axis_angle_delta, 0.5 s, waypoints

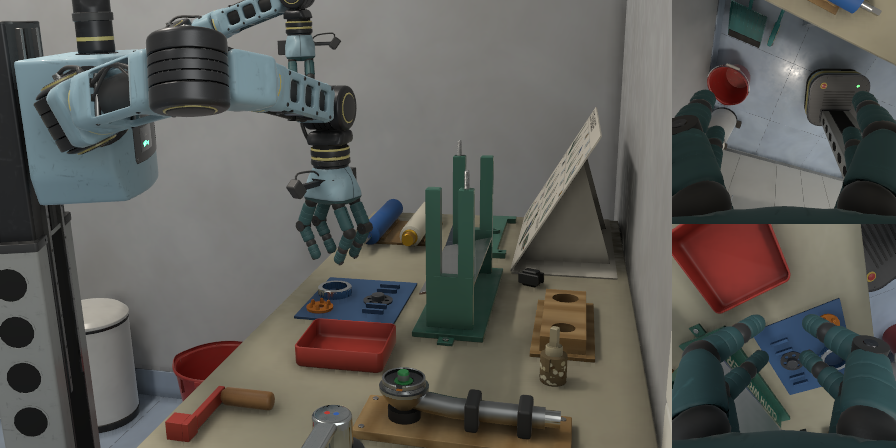R 425 -197 134, 0 -1 -100, -72 70 -1, 30, tips 19 -23 131, 19 23 131, -19 23 131, -19 -23 131. L 402 405 316, 0 0 -100, 0 -100 0, 112, tips 19 66 131, 19 -66 131, -19 -66 131, -19 66 131. Base. Camera 357 -1327 485, 6 96 -26, 100 -7 -4

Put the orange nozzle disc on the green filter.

right position: -2.3 8.7 -7.4; rotation: 0.05 0.03 1.00 14.1; gripper: 3.1; thumb: 0.0 -0.1 0.0; index: 0.0 0.0 0.0; middle: 0.0 0.0 0.0; ring: 0.0 0.0 0.0
left position: 0.0 0.1 0.0; rotation: -0.52 -0.85 0.02 0.1
base: 0.0 0.0 0.0
